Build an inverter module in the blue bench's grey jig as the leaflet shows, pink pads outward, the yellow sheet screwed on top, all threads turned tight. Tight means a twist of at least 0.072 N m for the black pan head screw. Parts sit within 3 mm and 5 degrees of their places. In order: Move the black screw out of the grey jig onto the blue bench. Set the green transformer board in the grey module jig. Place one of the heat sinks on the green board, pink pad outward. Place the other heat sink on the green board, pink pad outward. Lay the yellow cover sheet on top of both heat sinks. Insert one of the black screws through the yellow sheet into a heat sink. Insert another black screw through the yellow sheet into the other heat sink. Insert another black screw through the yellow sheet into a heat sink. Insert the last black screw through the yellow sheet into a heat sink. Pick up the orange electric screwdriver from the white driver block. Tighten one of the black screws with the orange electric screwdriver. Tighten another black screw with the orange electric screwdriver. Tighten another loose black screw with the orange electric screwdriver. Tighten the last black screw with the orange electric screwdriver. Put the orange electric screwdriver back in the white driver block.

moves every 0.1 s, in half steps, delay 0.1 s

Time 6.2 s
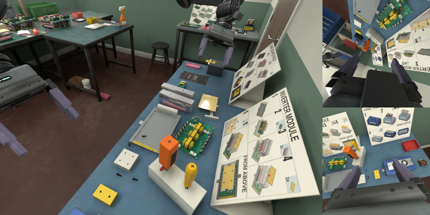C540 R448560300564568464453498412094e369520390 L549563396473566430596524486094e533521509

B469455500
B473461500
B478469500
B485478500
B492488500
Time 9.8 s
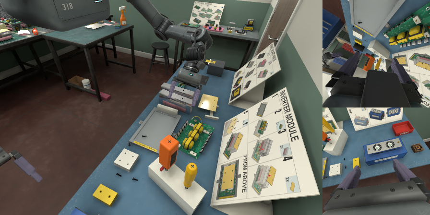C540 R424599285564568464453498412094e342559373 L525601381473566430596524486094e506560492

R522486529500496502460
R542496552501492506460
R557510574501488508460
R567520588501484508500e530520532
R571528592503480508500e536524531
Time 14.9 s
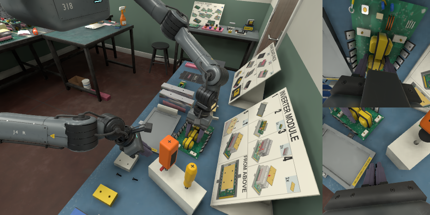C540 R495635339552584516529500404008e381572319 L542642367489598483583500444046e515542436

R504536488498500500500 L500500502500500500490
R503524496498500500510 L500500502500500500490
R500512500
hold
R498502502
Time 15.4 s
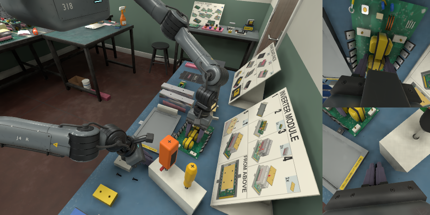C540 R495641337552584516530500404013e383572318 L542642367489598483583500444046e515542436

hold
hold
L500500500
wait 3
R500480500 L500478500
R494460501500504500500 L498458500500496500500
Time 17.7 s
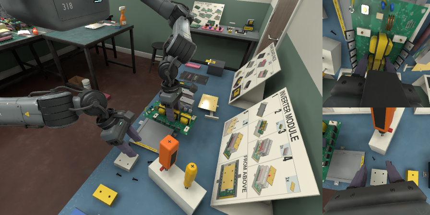C540 R483616334552585492485500401054e368570325 L518617375519598491544500590046e523539452

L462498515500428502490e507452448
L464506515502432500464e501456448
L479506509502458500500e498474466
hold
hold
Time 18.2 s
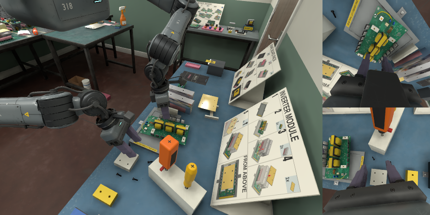C540 R483616334552585492485500401054e368570325 L510617378521598501493500600031e524528440

hold
hold
L506512497500514500540e504490501
L515524496500528500540e508478501
L519530494500536500540e510470499
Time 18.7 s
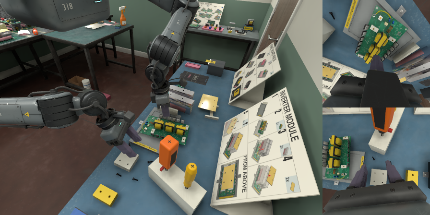C540 R483616334552585492485500401054e368571325 L511619378521598500500500600000e525527440

L519532494500540500540e510476503
L515526494500534500540e505490505
L511520495500526500540e503498506
L506512497498514500538
hold
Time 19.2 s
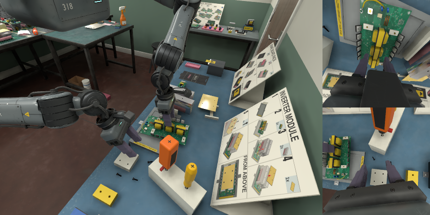C540 R483616334552585492485500401054e368571325 L515626377520598494529499596052e526523440

L500500500500502502500
hold
hold
hold
L500528498
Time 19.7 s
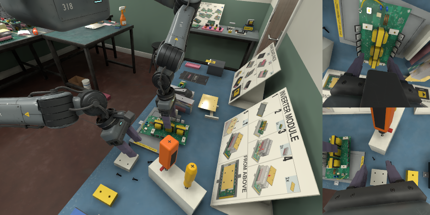C540 R483616334552585492485500401054e368571325 L516626376520598494531500595068e527523441

L502554498
L500560498
L500550500
L500528500
L500508500
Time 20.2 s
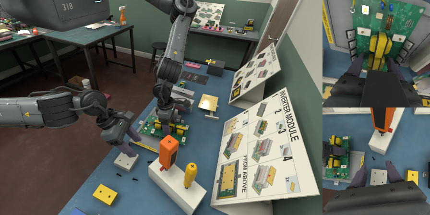C540 R483616334552585492485500401054e368571325 L516638376519598494531500595068e523530440

hold
L498500500500500500460
L498500500500500500460
L500500500500500500460
hold
hold
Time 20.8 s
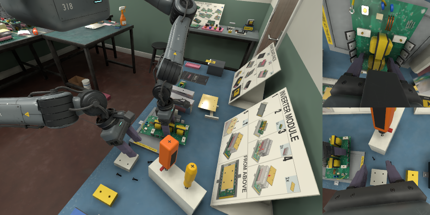C540 R483616334552585492485500401054e368571325 L516639376520598494531500595068e523530440

L500500500500500500460
L500500500500500500490
L500500500500500500490
L500500500500500500490
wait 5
L500480500500494500500
L498460500500486500500
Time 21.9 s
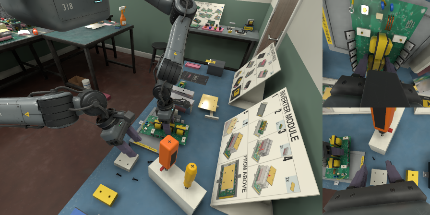C540 R483616334552585492485500401054e368571325 L516638376520598494530500595046e523530440

L494444499500466498500
L488436502500446500500e500482484
L482438502500436500500e500464470
L477448505500432500500e496452455
L469468506500430500500e490454450
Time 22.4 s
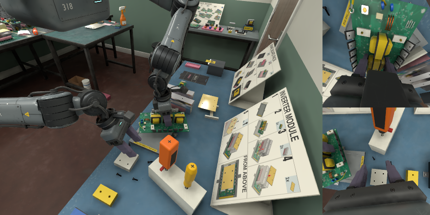C540 R483616334552585492485500401054e368571325 L512624377521598503486500599046e524525437

L462488509500430500500e486464454
L464512511502430500500e480480455
L472532512502430500500e478500465
L482546514500430500500e484520484
L488550517498434500500e488536498
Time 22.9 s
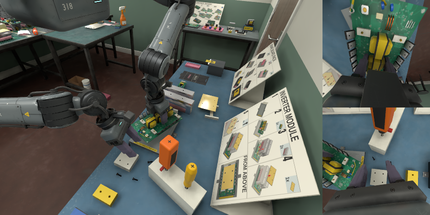C540 R483616334552585492485500401054e368571325 L504627380514598516427500569046e520519425

L495542522500450500500e495536509
L499528520500470500500
L503512510500486500500
L502502502
hold
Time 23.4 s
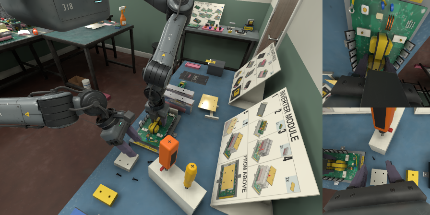C540 R483616334552585492485500401054e368571325 L503636385508598519409500540046e518526427

hold
hold
L502504498
L501512496
L500514498
L500510498
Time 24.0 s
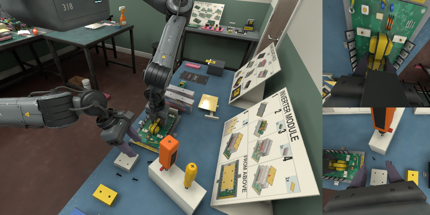C540 R483616334552585492485500401054e368571325 L503638384508598519409500541046e517528427

hold
hold
L500500498
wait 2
L500500500
L502500502
hold
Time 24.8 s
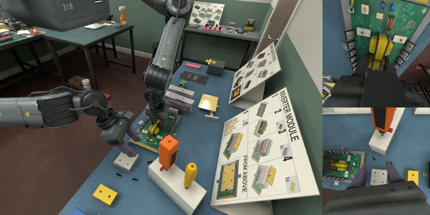C540 R483616334552585492485500401054e368571325 L503639384508598519409500541046e517529427

R500500500
hold
hold
L502502500498500500520
hold
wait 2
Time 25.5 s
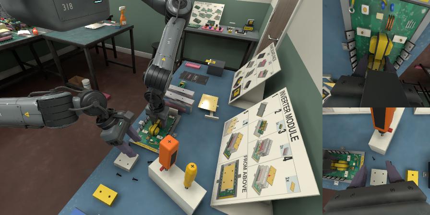C540 R483616334552585492485500401054e368571325 L503640385509598519409500541046e517529427

hold
hold
hold
hold
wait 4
L498474500
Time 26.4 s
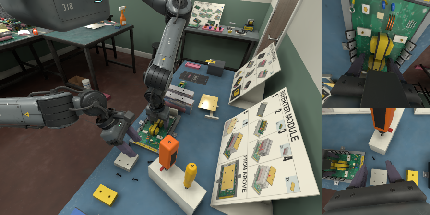C540 R483616334552585492485500401054e368571325 L503640385509598519409500541066e517529427

L500448502
L503440504500502500500
R502498502 L507444511500506500500e521448507
R508486517500502500500 L518450535498516500500e531432522
R519472537 L530458562496526499488e541438554
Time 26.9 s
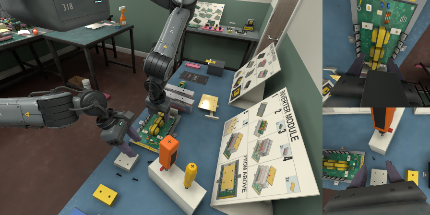C540 R483616334552585492485500401054e368571325 L504628386509598518410501543066e522520429

R534472567500506498500 L541466584494536497500
R543480588498508498500 L543472588495544495500
R539488586498508500500 L538476578495548495500
R535494573500510500500 L536480567495546493500
R532498575500510498500 L534484567495544493500e517482599
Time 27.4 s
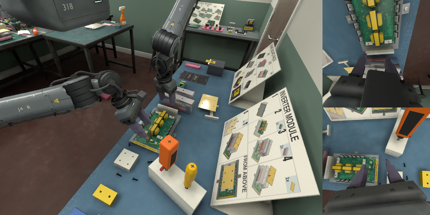C540 R492610352553584489479500402054e383572317 L514619406517598508430506572054e533506450

R535500585498510498500 L536482575497550492500e512496625
R542500592498512498500 L544480582498560488500e500496649
R545500599500512498500 L545480587498562484500
R540502594500510498500 L541482584500558482500
R537502588498510498500 L536484575500554482500
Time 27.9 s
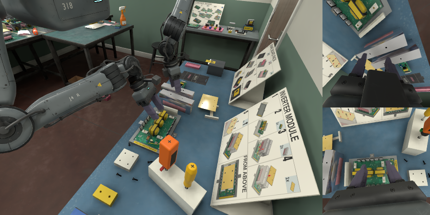C540 R504610375553583482468499405054e420568312 L525613427528596493475514596054e534502485

R538500582498512498500 L537484571500552482500
R537502584500512498500 L537484573503550480500
R537504586500510498500 L536482577503548480500
R541506588499510496500 L538482580505548478500
R544508593499510496500 L543482584505546478500
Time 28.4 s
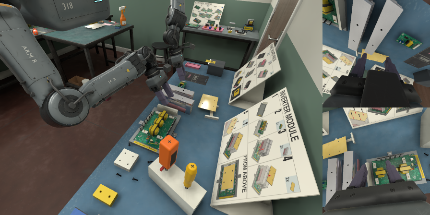C540 R514611398552582475458499409054e442569332 L535609448538590479525512596054e517499524

R546516597500510498500 L543482586505540480500
R542522594500508498500 L539482584505534480500
R530528566500504498500 L529486568502524486500e407522550
R518530535500502498500 L520492545501514492500
R507522511 L511496522
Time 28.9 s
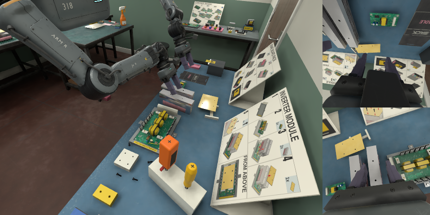C540 R526616422552580470450500413054e455565358 L546604469544584468556501583054e485505548

L505496505
hold
hold
R500524502
R499546504 L500500500
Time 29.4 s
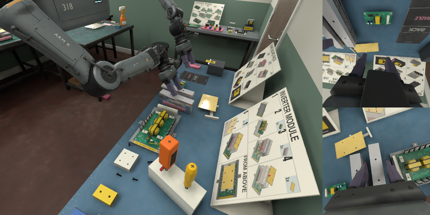C540 R527618423552580470450500413054e455565361 L547603472545583468559500581054e482505550

R497550504
R500540502e490506513
R500522500
hold
R500500500
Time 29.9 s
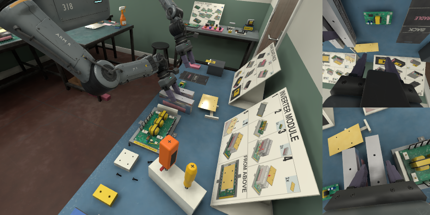C540 R526629424552580470450500413054e454566364 L547603472545583468558500581054e482505550

R500500500500500500460
R500500500500500500460
R500500500500500500460
hold
R500500500500500500460
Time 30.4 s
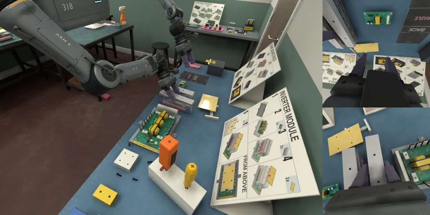C540 R526629424552580470450500413043e454566364 L547603472545583468559500581054e482505550

R500502500500500500461
hold
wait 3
R500480500500498500500 L495486491
R500456498500492500500 L487474478500498500500
R500432486500474500500 L472486452502494500500
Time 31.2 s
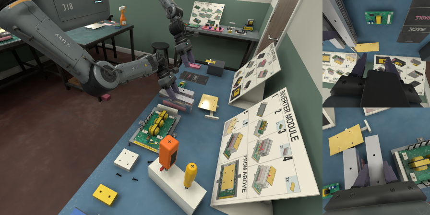C540 R526626424552580471452500413040e454566363 L546601471545583468558500581054e481505550

R494422469500456500500 L459510428502490500500
R488430450500442498500 L451530409500488502500e593506452
R484444441500432498500 L446542408500486502500e604526433
R482460441500426500500 L448554417502486502500e599546424
R481468443500426498500 L457558430502488502500e581556422
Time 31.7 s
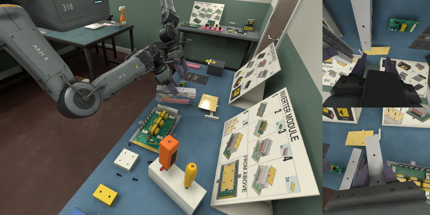C540 R523609413560580501500500400040e445569339 L534607450547584473549500587054e499507540

R481478443500430498500 L474552456e548548444
R481484443498432498500e441518492 L488542480500496500500e525528467
R480494441498432498500e482494467 L498526498
R477498432500430498500e508476441
R472514424500430500500
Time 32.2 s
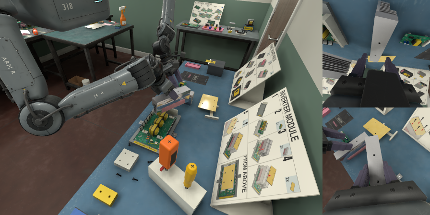C540 R517606397547580538563500423040e425576331 L529618442548585477545500589054e512517527

R471528426498434500500e515454419
R479534445500452500500e515454429
R490534466500472500500e512464451
R496522487500486500500e507480477
R499506496e503492492
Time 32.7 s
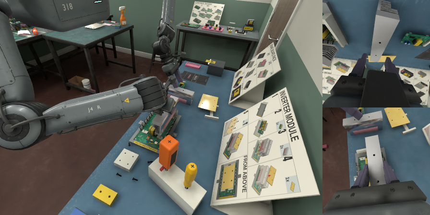C540 R511615383525580555591500459040e428566313 L529618442548585476545500589054e512517527

Re500498498
hold
hold
hold
R500516500 L504524499
R500534498 L506546497
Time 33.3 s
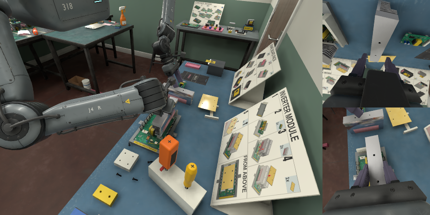C540 R511615383525580555591500459040e428565312 L529619442548585476545500589054e512517527

R498534498 L502550498
R500520498 L500542500500500500460
R502512500 L502524500500500500460
R502508500 L502506500500500500460
R500504500
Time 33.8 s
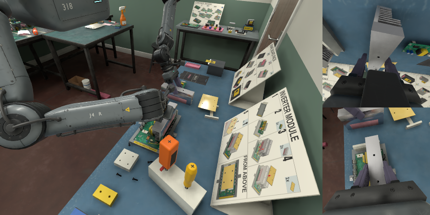C540 R511623383524580555591500459040e427567313 L530629442547585477545500589054e514523522

L500500500500502500460
L500500500500500500460
R500500500 L500500500500500500500
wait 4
R500496500500500500500
hold
hold
hold
R500500500500500500513
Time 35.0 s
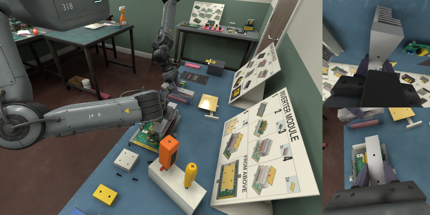C540 R510623383525579556591500459040e426567313 L530629442547585476545500589040e514523522

hold
hold
hold
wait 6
R500474500498498500500 L498478500500502500500
R498450498498500500500 L492458499500504500500
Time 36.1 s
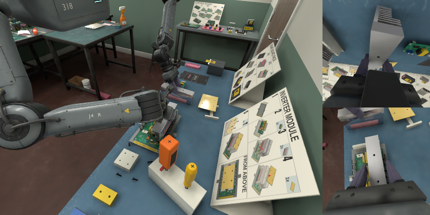C540 R510623383525579556591500459053e426567313 L530629442547585476545500589040e514523522

R492442485498504502500 L471446492498514498500
R474448464497508504497 L441448488498526498500e469488534
R454458437497516504500 L412458480500538500500e465498534
R437470415496522503500e423462429 L399466469500548500500e471506524
R428478404493526505500e409450423 L399472452498556500500e482512512
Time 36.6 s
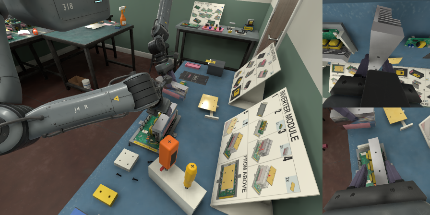C540 R505610375527581552588500453053e422563305 L517618440542585468562499579040e508519530

R430480402493528505500 L405476441498562500500
R431484408496526503500 L414480430500566500500
R437488415498522502500 L426482418500568500500
R451492431498516502500 L448484402498570500500e570508414
R470492454498508500500 L467486397498568500500
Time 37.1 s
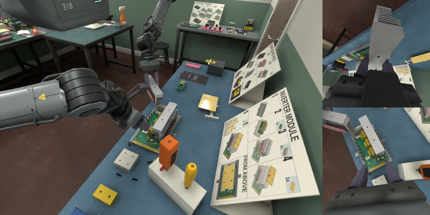C540 R485605350535585540575500433050e395548288 L492612423516585450595500531040e512523525

R489496478 L495490399500564500500
L515494401500558500500
R500500500 L533502405500550500500
L541508417500540498500
L536514442500526498500
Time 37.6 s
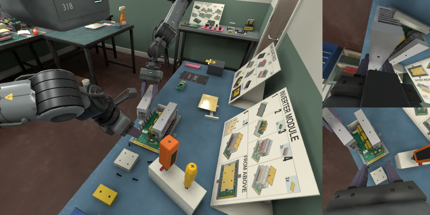C540 R481604344537585538572500431050e389542286 L490612395485585449596501472040e529522494

L525516467500514500500
L513512490
hold
L502496500
hold
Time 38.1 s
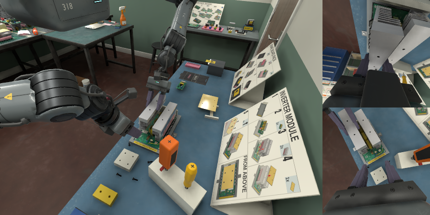C540 R481604344537585538572500431050e389542286 L495616387479585452591500460040e531523484

hold
hold
L502516500
L502534500498502500500e497514494
L500532502
L502520500500500500500
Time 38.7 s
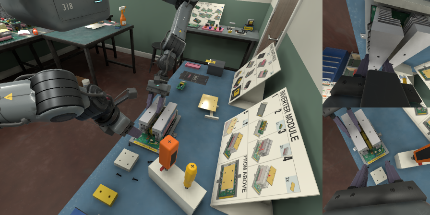C540 R481604344537585538572500431050e389542286 L495621386478585451591500459040e531525483

L502512502
L502508500
L502504500
hold
hold
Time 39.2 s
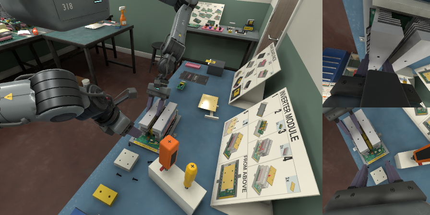C540 R481604344537585538572500431050e389542286 L495624386478585452591500459040e530527482

L502496500
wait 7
L500500500500500500513
hold
hold
hold
hold
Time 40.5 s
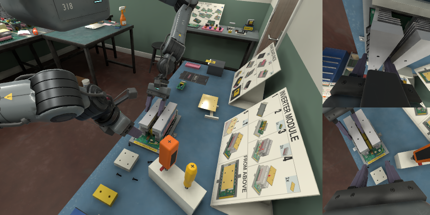C540 R481604344537585538572500431050e389542286 L495624386478585452591500459053e530527482

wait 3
L500476500
L502454500500498500500
L511452509502488500500
L522464519502474502505
L542480536501450504500
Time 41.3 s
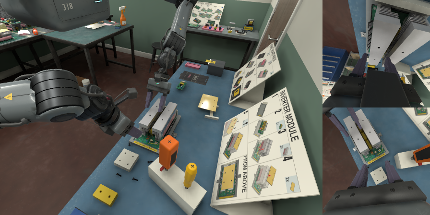C540 R481604344537585538572500431050e389542286 L496616387480585451593500463053e531523485

L558494552501426508500
L563502557495414509500
L562506553489408511500e464514578
L558508548482406512500
L557508546476408511500
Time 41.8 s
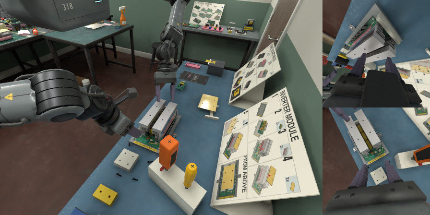C540 R481604344537585538572500431050e389542286 L511614400510583445595509530058e524524505

L553508545470410512500
L553508543462412511500
L553508543456416510500
L553508545450420510500e464546511
L555508546443422507500e468552498
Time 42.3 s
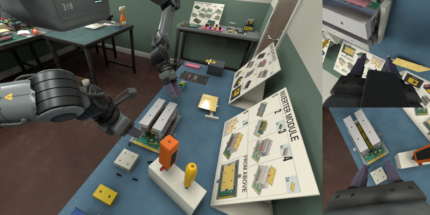C540 R481604344537585538572500431050e389542286 L526616412547570446539538584058e512533519

L555508546439426506500e467558490
L556510548433430503500e468560486
L560512550429434501500
L564518549429442501500
L565524545432452497500
